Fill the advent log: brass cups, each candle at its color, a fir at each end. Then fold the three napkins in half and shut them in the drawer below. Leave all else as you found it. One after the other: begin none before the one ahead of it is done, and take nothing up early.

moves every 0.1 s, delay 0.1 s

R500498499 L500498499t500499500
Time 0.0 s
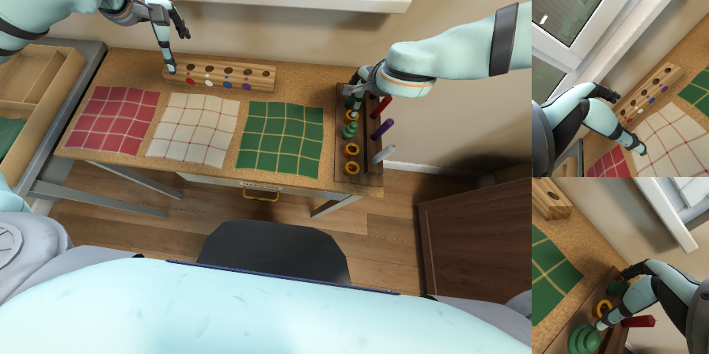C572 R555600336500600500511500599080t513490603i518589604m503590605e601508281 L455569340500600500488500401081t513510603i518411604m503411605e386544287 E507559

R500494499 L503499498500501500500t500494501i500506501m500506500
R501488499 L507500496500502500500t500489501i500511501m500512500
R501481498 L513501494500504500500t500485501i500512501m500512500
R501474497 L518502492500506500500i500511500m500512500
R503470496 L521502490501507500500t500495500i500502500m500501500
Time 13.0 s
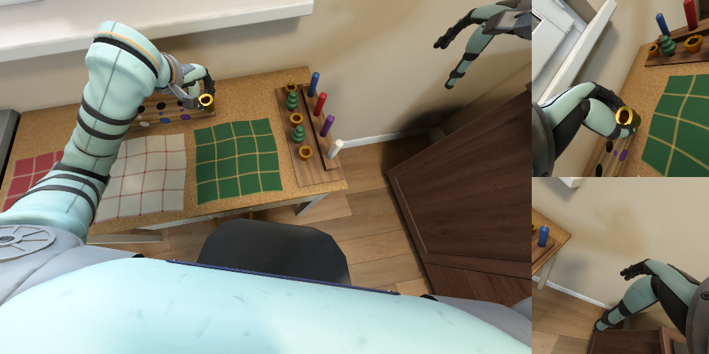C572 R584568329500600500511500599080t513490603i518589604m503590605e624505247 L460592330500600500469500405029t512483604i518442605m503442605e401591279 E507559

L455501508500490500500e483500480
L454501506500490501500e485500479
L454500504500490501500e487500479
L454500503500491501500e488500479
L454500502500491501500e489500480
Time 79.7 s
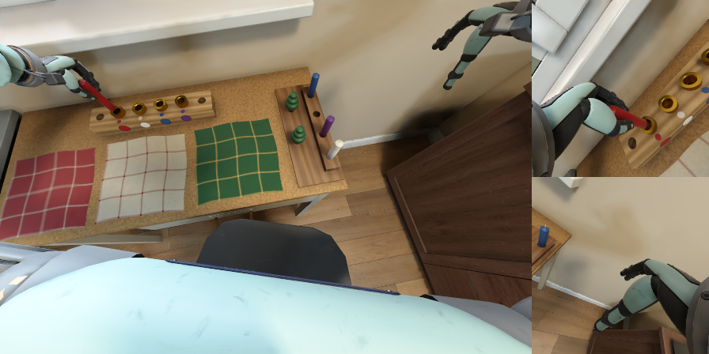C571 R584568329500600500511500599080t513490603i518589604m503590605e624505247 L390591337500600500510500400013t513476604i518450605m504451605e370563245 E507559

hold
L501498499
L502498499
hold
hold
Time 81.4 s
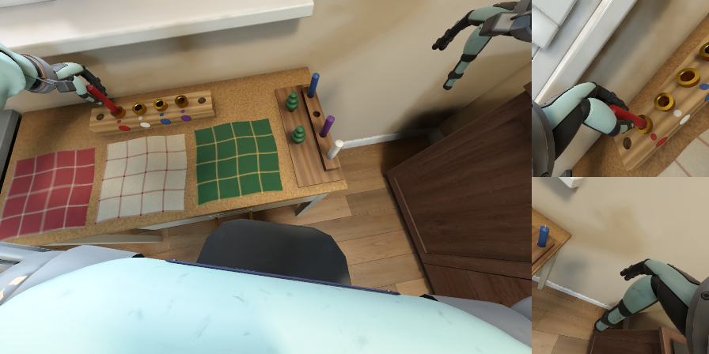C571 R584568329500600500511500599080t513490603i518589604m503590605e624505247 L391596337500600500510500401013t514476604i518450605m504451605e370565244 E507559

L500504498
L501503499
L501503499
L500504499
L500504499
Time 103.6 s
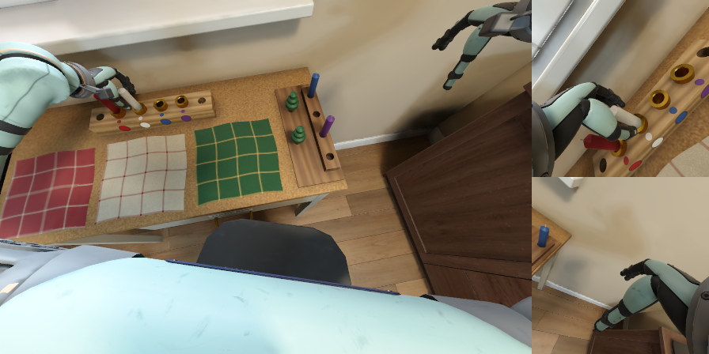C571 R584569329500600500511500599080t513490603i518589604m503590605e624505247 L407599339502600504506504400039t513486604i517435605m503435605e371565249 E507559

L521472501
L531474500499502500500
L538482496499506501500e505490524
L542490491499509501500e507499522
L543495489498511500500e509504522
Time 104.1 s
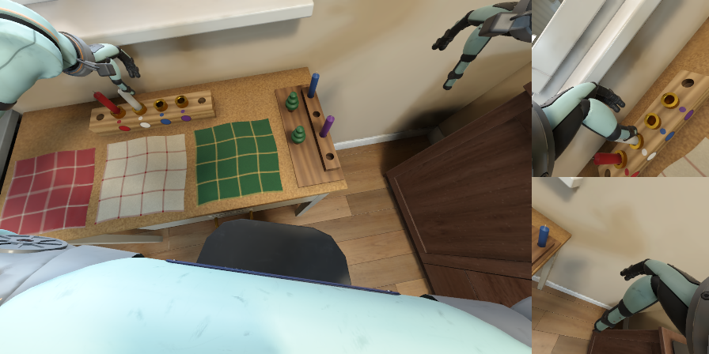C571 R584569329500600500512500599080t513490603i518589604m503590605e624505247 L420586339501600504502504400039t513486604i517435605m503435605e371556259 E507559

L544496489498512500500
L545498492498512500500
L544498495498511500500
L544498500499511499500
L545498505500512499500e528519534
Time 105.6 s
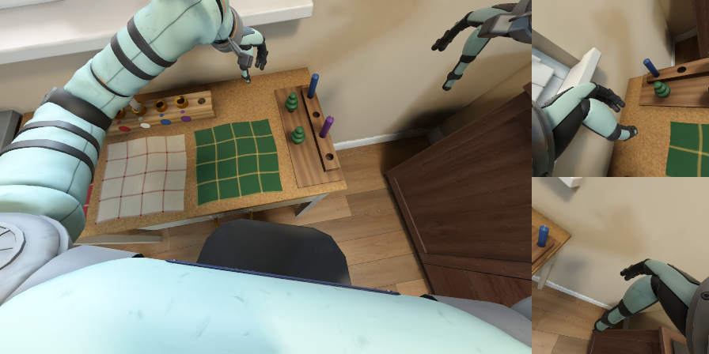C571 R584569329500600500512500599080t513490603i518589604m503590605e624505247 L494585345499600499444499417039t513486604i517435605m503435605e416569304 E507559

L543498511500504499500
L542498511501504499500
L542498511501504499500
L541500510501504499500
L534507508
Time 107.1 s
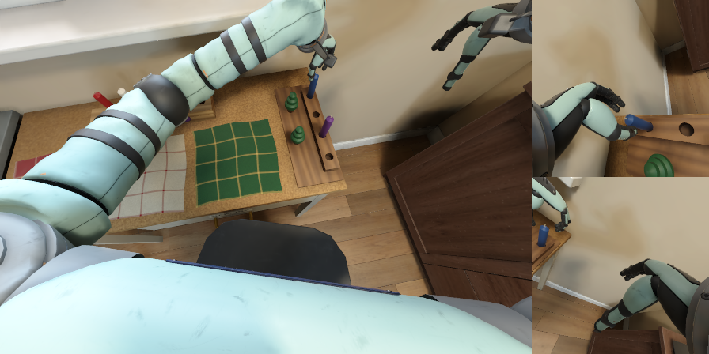C571 R584569329500600500511500599080t513490603i518589604m503590605e624505247 L533596355500600499435499424039t513486604i517435605m503435605e451569309 E507559

hold
L498498499
hold
L498498499
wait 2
L499503499
L499508499
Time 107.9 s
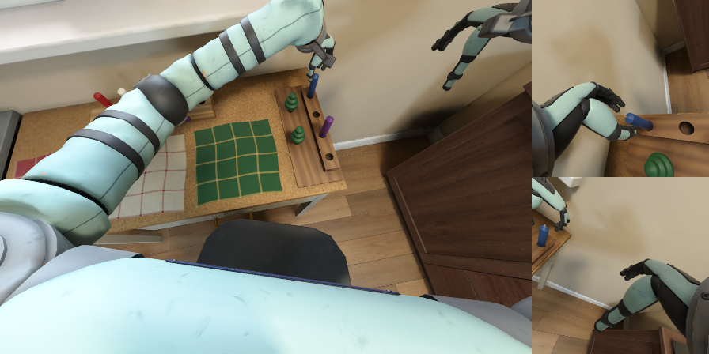C571 R584569329500600500511500599080t513490603i518589604m503590605e624505247 L532596355500600499435499424039t513486604i517435605m503435605e451569309 E507559

L499512499
L499514500
L499515499
L499514499
L499510499
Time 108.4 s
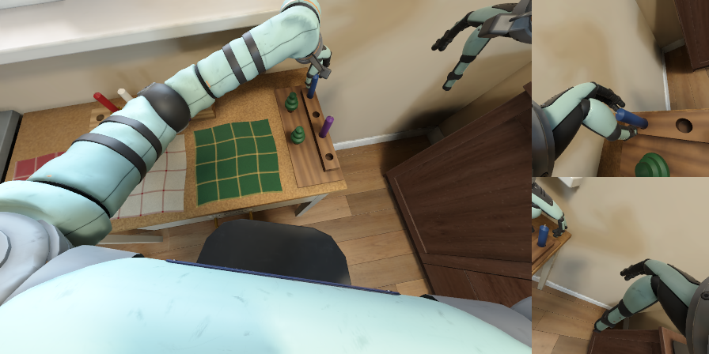C571 R584569329500600500511500599080t513490603i518589604m503590605e624505247 L532603355500600499435499424039t513486604i517435605m503435605e451573307 E507559

L499506499
L499502499
hold
hold
Lt500497500i500503500m501503500
Lt500495500i500505500m501505500
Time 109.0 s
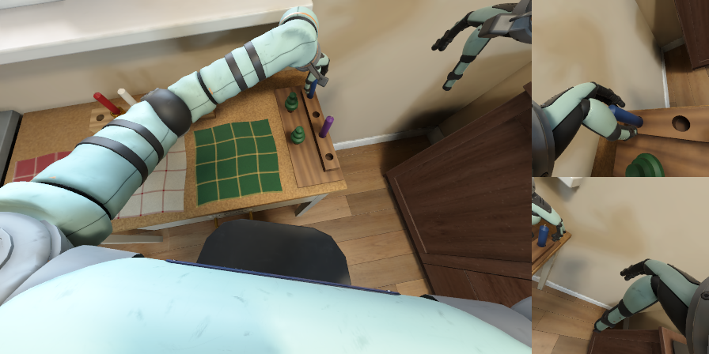C571 R584569329500600500511500599080t513490603i518589604m503590605e624505247 L532607355500600499435499424039t513486604i517435605m503435605e451575306 E507559

Li500505500
Lt500496500i500505500m500505500
Lt500496500i500505500m500505500
Lt500496500i500506500m500505500
Lt500496500i500506500m500505500
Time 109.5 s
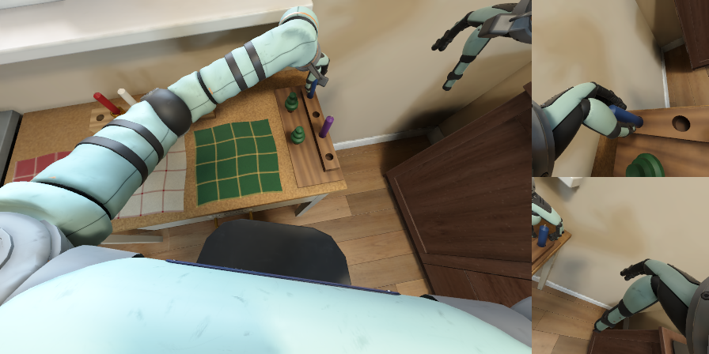C571 R584569329500600500511500599080t513490603i518589604m503590605e624505247 L532607355500600499435499424026t513480604i517442605m504442605e451575306 E507559

Lt500496500i500506500m500505500
Lt500496500i500506500m500505500
Lt500496500i500506500m500505500
Lt500501500i500501500m500505500
Lm500505500
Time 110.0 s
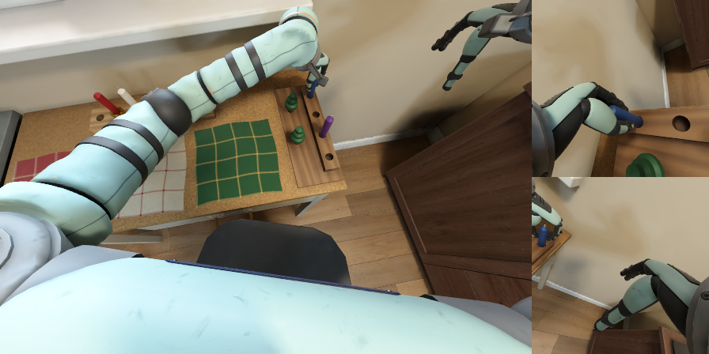C571 R584569329500600500511500599080t513490603i518589604m503590605e624505247 L532607355500600499435500424015t513477605i517449606m504449605e451575306 E507559

Lm500505500
Lt500494499i500505499m500500499
Lt500488498i500508498m500501499
Lm500500499
Lt501489497i500508497m500502498
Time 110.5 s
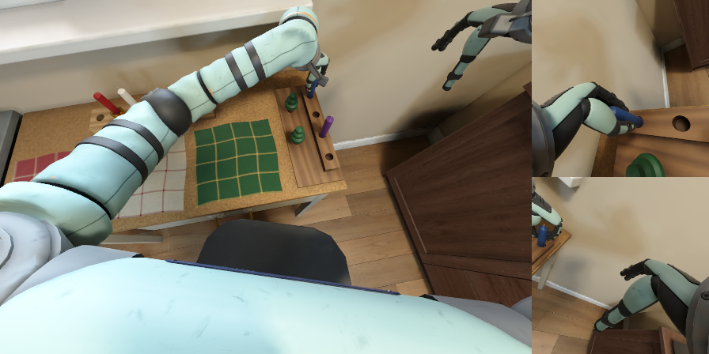C571 R584569329500600500511500599080t513490603i518589604m503590605e624505247 L532607355500600499435500424014t512477605i518450606m504451605e451575306 E507559

Lt502488497i499509497m500503498
Lm500504498
Li499509497
Lt502488496
L499497499t502487496i500510496m500503499
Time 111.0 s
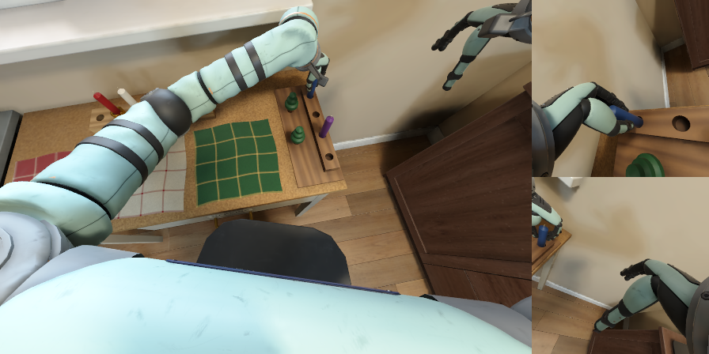C571 R584569329500600500511500599080t513490603i518589604m503590605e624505247 L532607355500600499435499424013t513476605i517450606m503452605e451575306 E507559

L499492499
L499486499
L499479499t502486496
L499473498
L497467498t502488497
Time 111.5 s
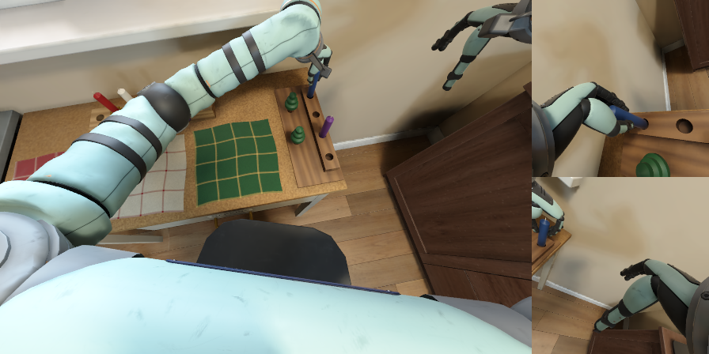C571 R584569329500600500511500599080t513490603i518589604m503590605e624505247 L532600355500600499435500424013t513476604i518450606m503451605e451572307 E507559

L492464497
L481468493
L469476489500499500500t502487496
L460485488500497500500t502485496i499511497
L455494488500495500500t502483495i499512496m500504499
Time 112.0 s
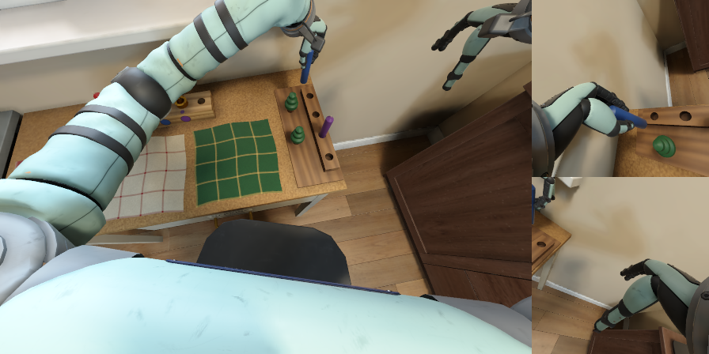C571 R584569329500600500511500599080t513490603i518589604m503590605e624505247 L522585352500600500436500423013t513476604i518450605m503452605e443566310 E507559

L453498489500494500500i499513495m500504498
L453499489499494500500
L453499488499494500500m501505498e461505489
L453499489499494501500e462504486
L453500490499493501500
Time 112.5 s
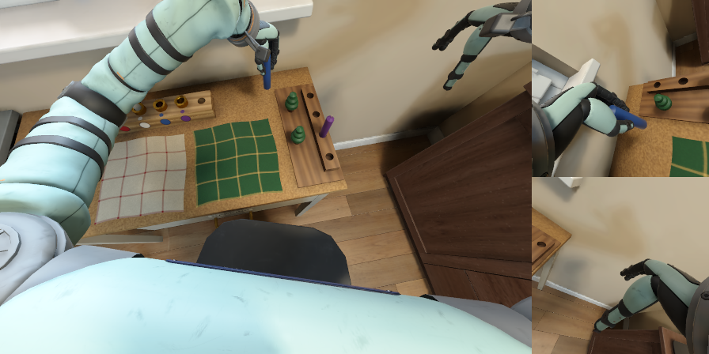C572 R584569329500600500511500599080t513490603i518589604m503590605e624505247 L497584346501600500445501416012t512476604i519451606m503452605e421569306 E507559

L453500491499491500500
L453501493499489500500
L453501495500487501500
L452502496500486501500t503483495m500504498
L452501496499486500500e469495476
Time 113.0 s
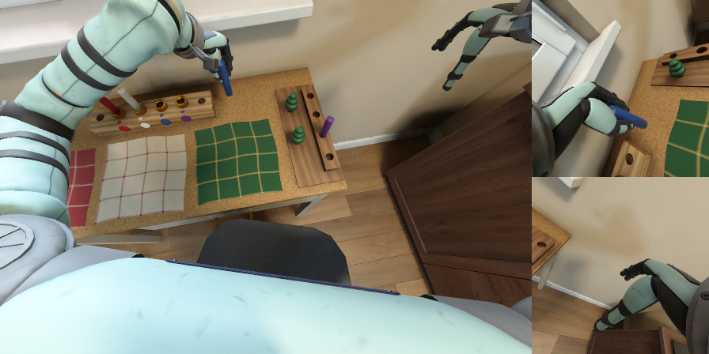C571 R584569329500600500511500599080t513490603i518589604m503590605e624505247 L472585342501600501463501407012t512476604i519451606m504452605e400567295 E507559

L453501496499486500500
L453501497500486501500
L453500496500486501500
L453501496500486500500t503484495
L454501496500486500500t504483494e481491472
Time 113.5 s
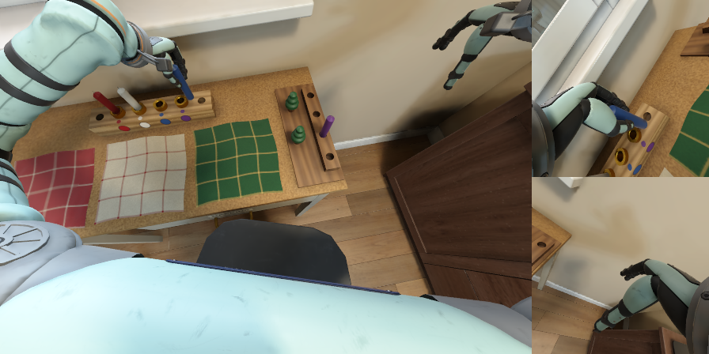C571 R584568329500600500511500599080t513490603i518589604m503590605e624505247 L445586340501600500489500401012t513476605i519451606m504452605e382561279 E507559

L455502497500487501500e483491473
L461504501500491501500
L469506505500496501500i498514495
L477508506500498501500
L485509505
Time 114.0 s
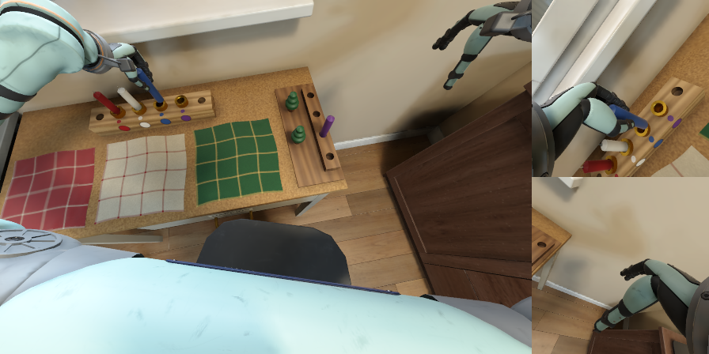C571 R584568329500600500511500599080t513490603i518589604m503590605e624505247 L424589341500600500506500400012t514475604i519450606m504452605e374556265 E507559

L492506502t501486496i497513495m500503499
L496503500500500500500t501489497i497511495m500502499
L498501499
L500499499t501488497i500511496
hold
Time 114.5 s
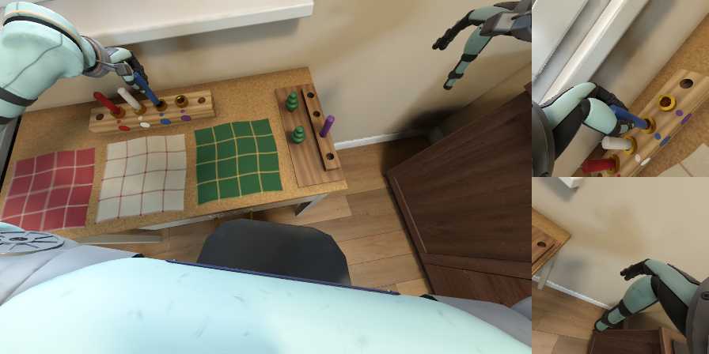C571 R584568329500600500511500599080t513490603i518589604m503590605e624505247 L420592342500600500506500400013t514476604i517450606m504452605e373558263 E507559

hold
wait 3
L501499499
hold
L501498499
hold
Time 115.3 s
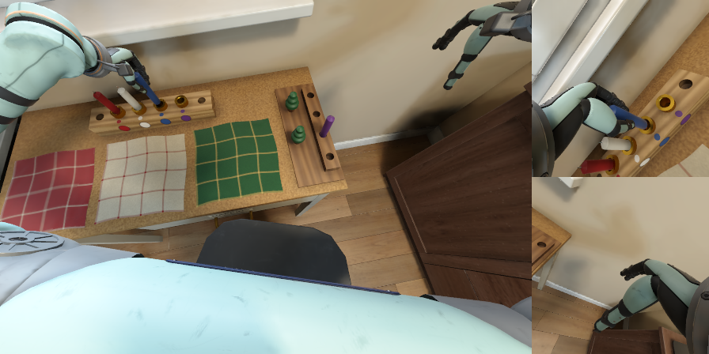C571 R584568329500600500511500599080t513490603i518589604m503590605e624505247 L421592343500600500506500400013t514476605i518450606m504452605e373558263 E507559

hold
L500499499
L499500499
L499502499501500499500
L500503499
L500503499t500488497
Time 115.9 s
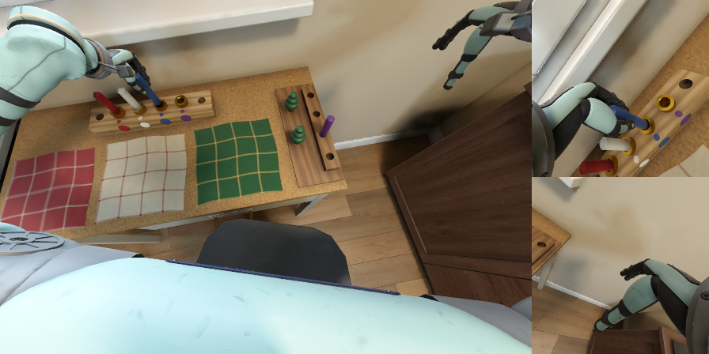C571 R584568329500600500511500599080t513490603i518589604m503590605e624505247 L421593343501600501506501400013t514476605i518450606m504452605e373558263 E507559

L500503499
L500504499
L500504499
L500503499
L500503499
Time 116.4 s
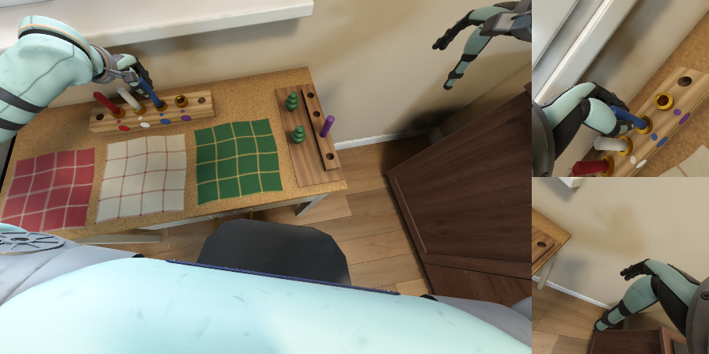C571 R584568329500600500511500599080t513490603i518589604m503590605e624505247 L421596343501600501506501400013t513476605i518451606m504452605e373560262 E507559

L500503499
L500503499
L500503499
L500503499
L500503499
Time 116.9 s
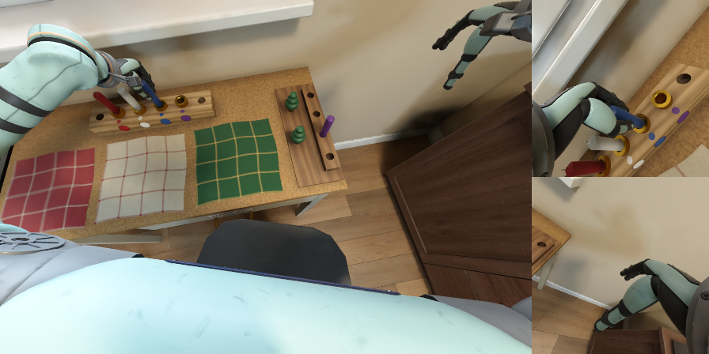C571 R584568329500600500511500599080t513490603i518589604m503590605e624505247 L421598343501600501506501400013t513477605i518451606m504452605e374562262 E507559

L500504499
L500504499
L500503499
L500502499
L500501499
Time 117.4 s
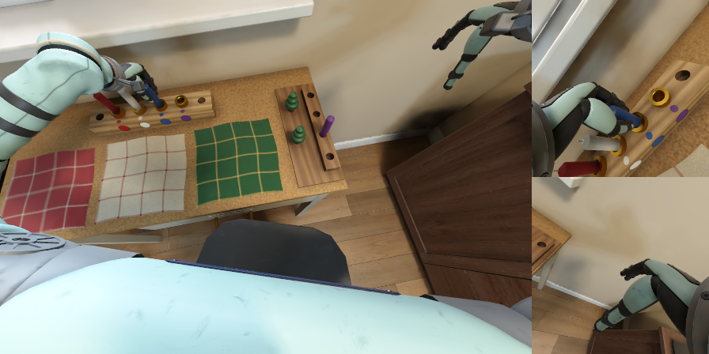C571 R584568329500600500511500599080t513490603i518589604m503590605e624505247 L421601343501600501506501400013t513477605i518451606m504452605e374564261 E507559

hold
L500500498t502485496i499511496
L500498499t503483495i498513495m500503499
hold
hold
Li500513495
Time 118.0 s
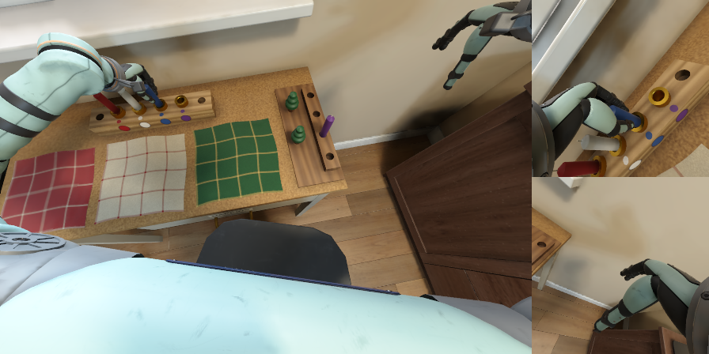C571 R584568329500600500511500599080t513490603i518589604m503590605e624505247 L421601343501600501506501400013t513476605i517450606m503452605e374564261 E507559

hold
hold
L500499499t501491498i499507498m500502500
Lt500499500i499501500m500501500
Lt500501500i499499500m500499500
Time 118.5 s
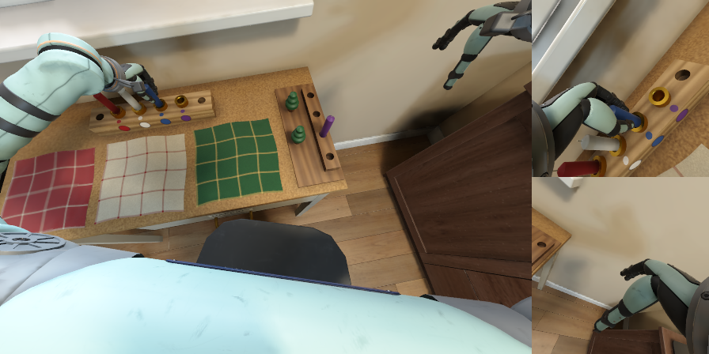C571 R584568329500600500511500599080t513490603i518589604m503590605e624505247 L421601343501600501506501400013t513476605i518450606m503452605e374564261 E507559

Lt500502500i499499500m500498500
Lt500502500i499498500m500497500
Lt500502500i500497500m500497500
Lt500507500i500490499m500490500
Lt500510500i501487499m500487500
Lt500507500m500488500
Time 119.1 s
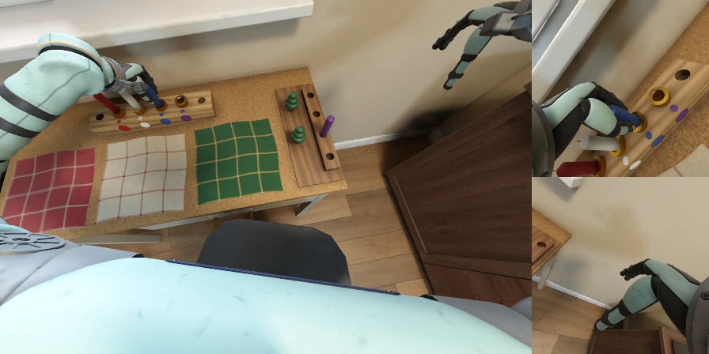C571 R584568329500600500511500599080t513490603i518589604m503590605e624505247 L421601343501600501506501400021t513480605i517445606m503447605e374564261 E507559

Li501494500
hold
hold
Lt500499500
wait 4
L500497499
hold
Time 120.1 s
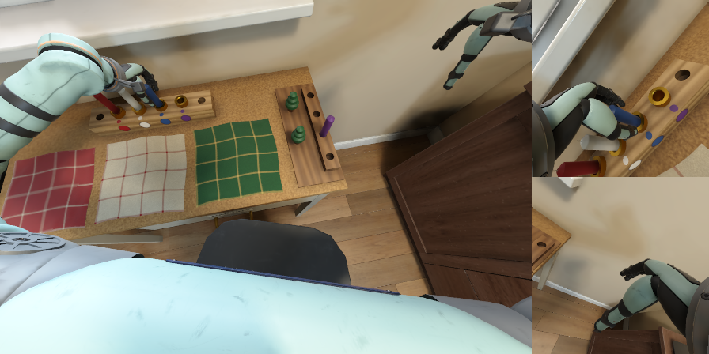C571 R584568329500600500511500599080t513490603i518589604m503590605e624505247 L421601343501600501506501400039t513486605i518435606m503435605e374564261 E507559

hold
hold
L502492499
L503485499
L507479499
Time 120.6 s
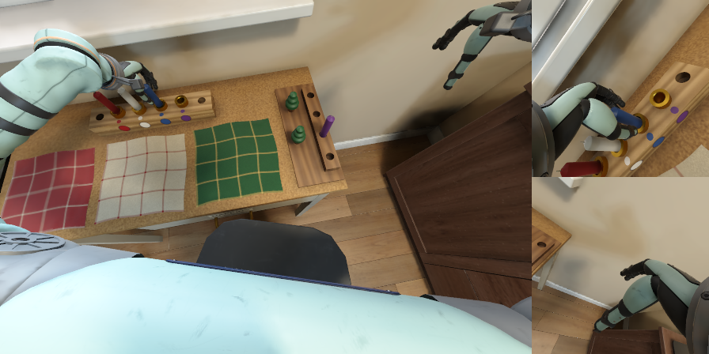C571 R584568329500600500511500599080t513490603i518589604m503590605e624505247 L421599343501600501506501400039t513486605i518435606m503435605e374563262 E507559

L512474500
L521472501500501500500
L531473500500503500500
L539482496500507500500
L543492492500511500500
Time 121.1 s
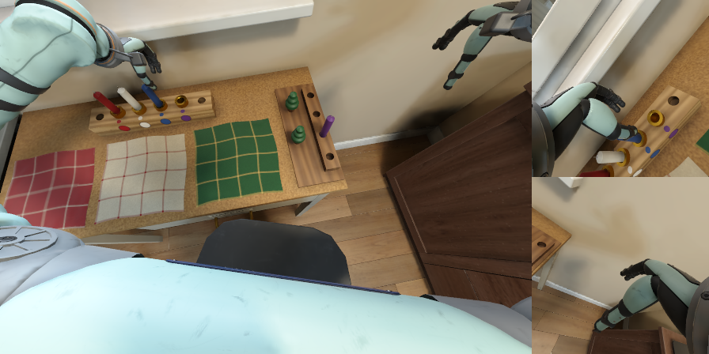C571 R584568329500600500512500599080t513490603i518589604m503590605e624505247 L433586343501600501503501400039t513486605i518435606m503435605e376557270 E507559

L543497490500513500500e518513523
L544498488500513500500e520514523
L545498488500513499500e522513524
L545498489500514499500e523513523
L544498489500514500500
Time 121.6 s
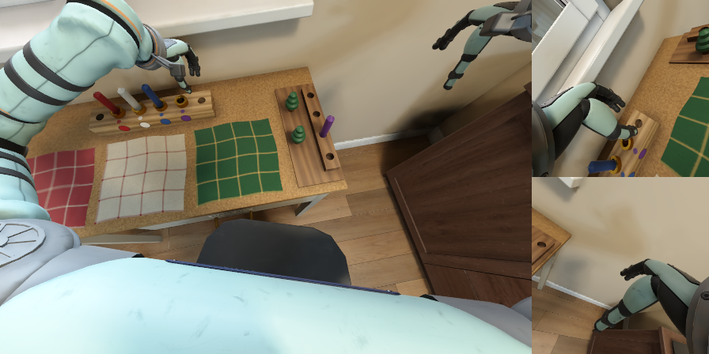C572 R584568329500600500511500599080t513490603i518589604m503590605e624505247 L458585338501600500478501402039t513486605i518435606m503435605e386562283 E507559

L544498489500514500500
L545498489500514500500
L544498489500513500500
L544498489499513499500e533510519
L544498489499512499500e535510518
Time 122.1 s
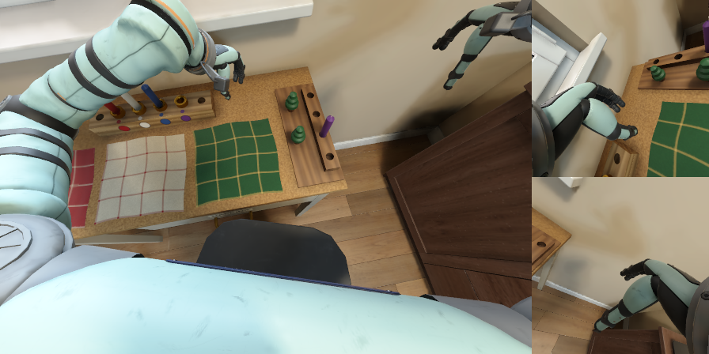C571 R584568329500600500512500599080t513490603i518589604m503590605e624505247 L483585333500600500453500411039t513486605i518435606m503435605e401566296 E507559

L544498489500510500500e537506517
L544498489500508500500e538504515
L543498489500508499500
L544498489500508499500
L544497490500507499500
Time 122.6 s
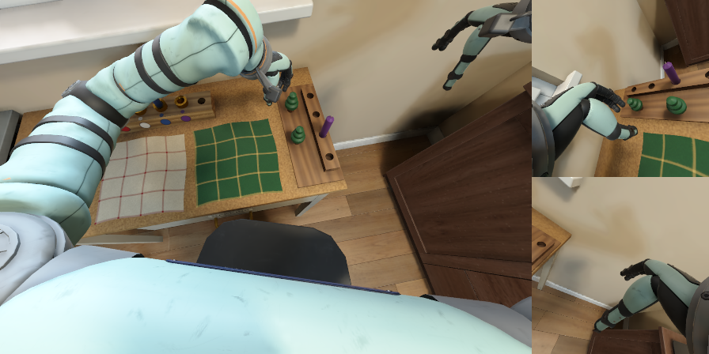C571 R584569329500600500512500599080t513490603i518589604m503590605e624505247 L507585327499600499438499421039t513486605i518435606m503435605e422569306 E507559

L543497490501507499500
L543498490501507499500e540503503
L542500490500506499500e539504500
L536507491500504499500e532506497
L527514492500502499500e524510495
